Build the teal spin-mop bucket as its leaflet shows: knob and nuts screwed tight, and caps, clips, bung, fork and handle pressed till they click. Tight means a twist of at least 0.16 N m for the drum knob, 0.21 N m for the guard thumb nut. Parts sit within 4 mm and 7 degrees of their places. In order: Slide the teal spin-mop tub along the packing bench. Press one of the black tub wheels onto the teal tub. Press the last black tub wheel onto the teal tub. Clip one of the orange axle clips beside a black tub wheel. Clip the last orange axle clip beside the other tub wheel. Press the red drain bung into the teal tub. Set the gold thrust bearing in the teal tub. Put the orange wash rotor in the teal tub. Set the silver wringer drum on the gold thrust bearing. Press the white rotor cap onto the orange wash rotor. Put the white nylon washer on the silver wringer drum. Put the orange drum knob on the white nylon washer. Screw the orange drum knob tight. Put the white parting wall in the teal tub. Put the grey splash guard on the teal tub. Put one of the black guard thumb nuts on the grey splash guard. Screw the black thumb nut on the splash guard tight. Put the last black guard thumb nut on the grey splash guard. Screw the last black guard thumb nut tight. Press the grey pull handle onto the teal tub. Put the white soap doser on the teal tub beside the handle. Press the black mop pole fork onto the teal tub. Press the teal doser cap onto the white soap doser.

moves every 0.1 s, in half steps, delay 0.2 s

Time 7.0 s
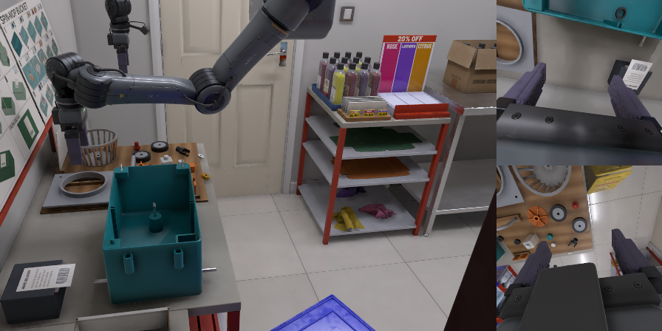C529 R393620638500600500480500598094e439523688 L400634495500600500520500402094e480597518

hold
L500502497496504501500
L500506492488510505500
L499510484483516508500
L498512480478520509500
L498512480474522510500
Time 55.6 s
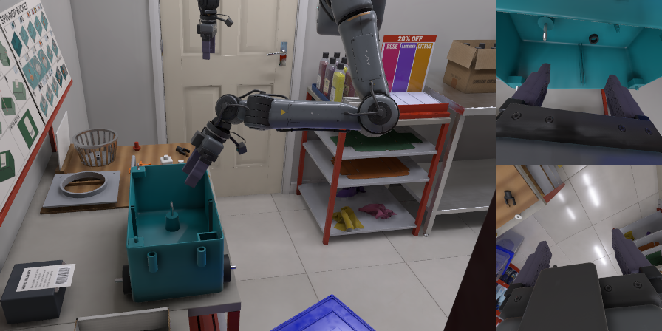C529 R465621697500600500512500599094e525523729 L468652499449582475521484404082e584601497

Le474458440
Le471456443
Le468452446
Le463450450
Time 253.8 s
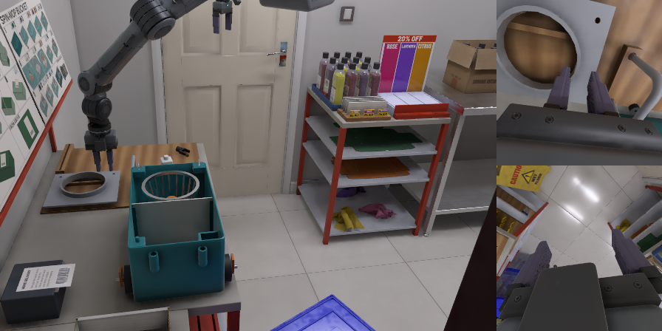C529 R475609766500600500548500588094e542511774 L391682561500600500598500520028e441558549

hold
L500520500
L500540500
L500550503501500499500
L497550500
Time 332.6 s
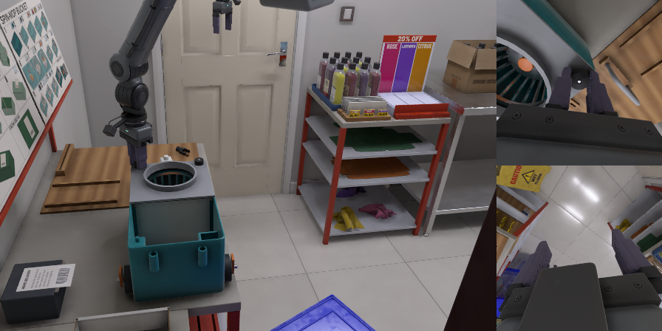C529 R475609766500600500548500588094e542511774 L428658525499600500435500576026e464523512

L500500500499600499500
L500500500499602499500
L500500500499602499500
L500500500499600499500
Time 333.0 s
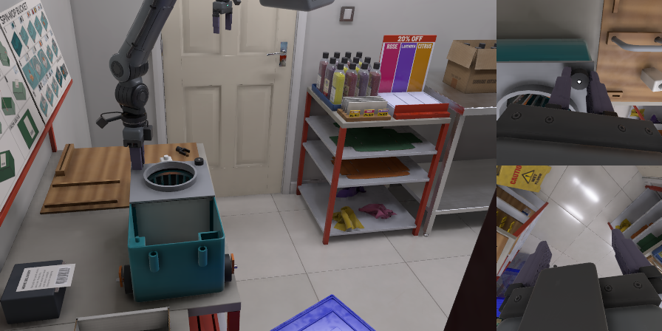C529 R475609766500600500548500588094e542511774 L428658525500600500507500600026e464523512

L500500500499602499500
L500500500500602500500
L500500500500602500500
L500500500500602500500
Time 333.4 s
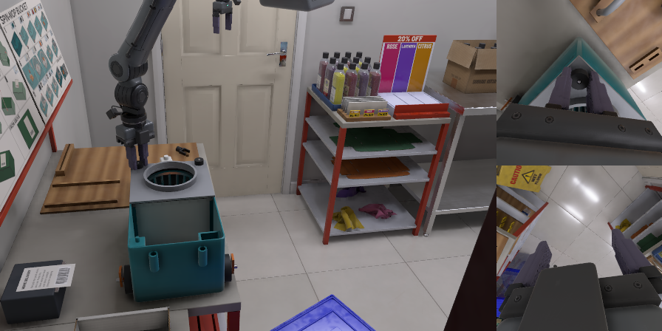C529 R475609766500600500548500588094e542511774 L428658525500600500576500566026e464523512

L500500500500600500500
L500500500500594500510
L500500500500558500509
L500500500500512500500
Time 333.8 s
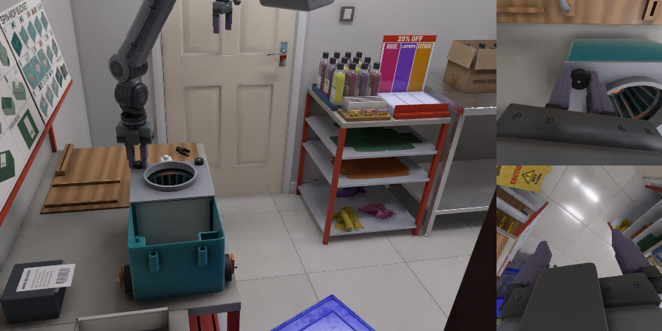C529 R475609766500600500548500588094e542511774 L428658525500600500600500494026e464523512

L500500500500458500500
L500500500500412500500
L500500500500394500500
L500500500500392500500
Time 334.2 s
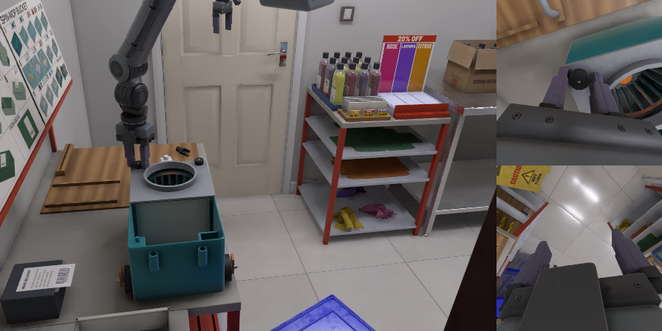C529 R475609766500600500548500588094e542511774 L428658525500600500598500482035e464523512

L500500500499392501500
L500500500499390501500
L500500500500390500500
L500500500500392500500
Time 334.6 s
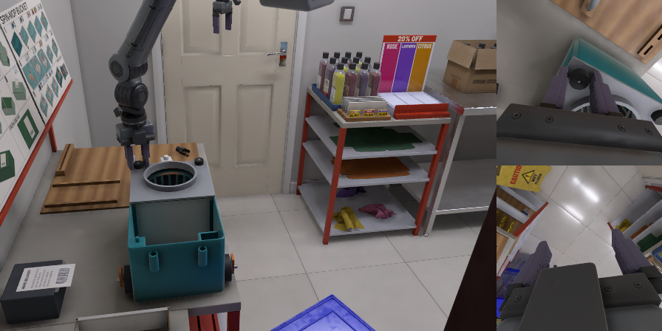C529 R475609766500600500548500588094e542511774 L428658525500600500580500560035e464523512

L500500500500392500500
L500500500500392500500
L499500499500392500500
L500500500500390500500
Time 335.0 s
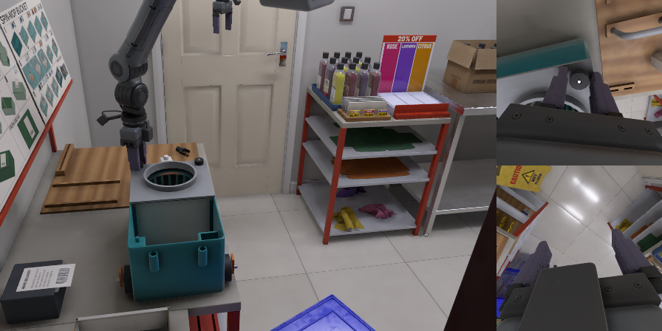C529 R475609766500600500548500588094e542511774 L429658525500600500509500600035e464524512

L500500500499390501500
L500500500499392501500
L500500500500392500500
L500500500500390500500
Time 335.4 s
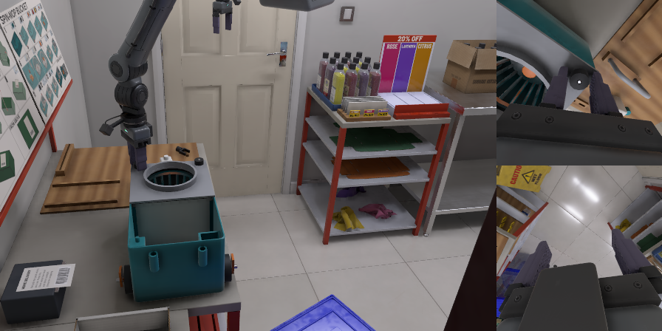C529 R475609766500600500548500588094e542511774 L428658525500600499431500573035e464524512

L500500500500392500500
L500500500500392500500
L500500500500390500500
L500500500500390500500
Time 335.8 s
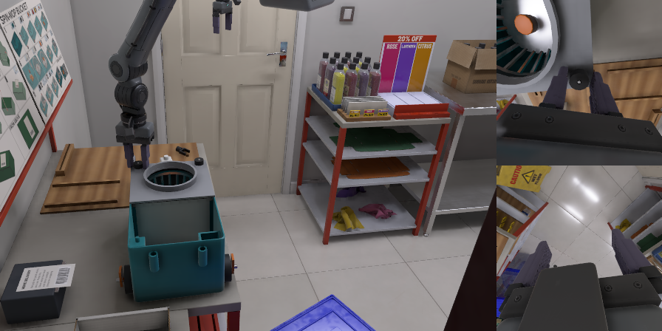C529 R475609766500600500548500588094e542511774 L428658525500600500400500498035e464524512

L500500500500392500500
L500500500499392501500
L500500500499392501500
L500500500500390500480
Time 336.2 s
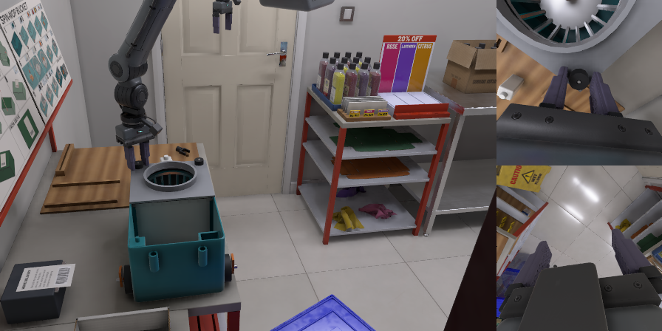C529 R475609766500600500548500588094e542511774 L428658525500600500435500424035e464524512

L500500500500390500500
L500500500501400501500
L500500500501438501500
L500500500500480500500
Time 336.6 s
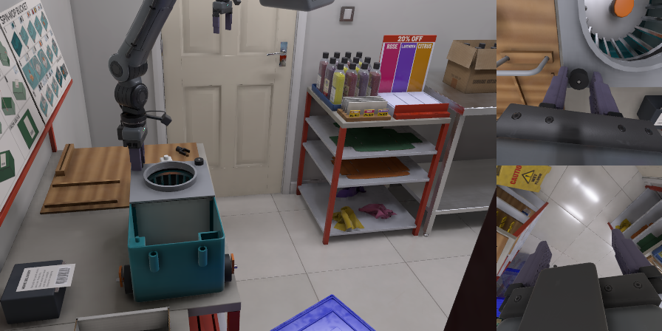C529 R475609766500600500548500588094e542511774 L428658525500600499513499401030e464524512

hold
hold
L500500500500544500500
L500500500500586500500
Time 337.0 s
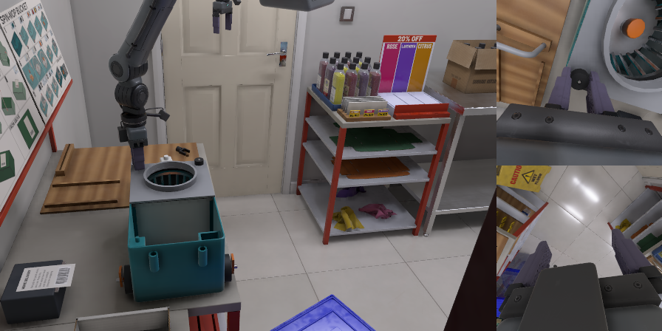C529 R475609766500600500548500588094e542511774 L428658525500600500539500408026e464524512

L500500500500600500500
L500500500500602500500
L500500500500600500500
L500500500500600500500
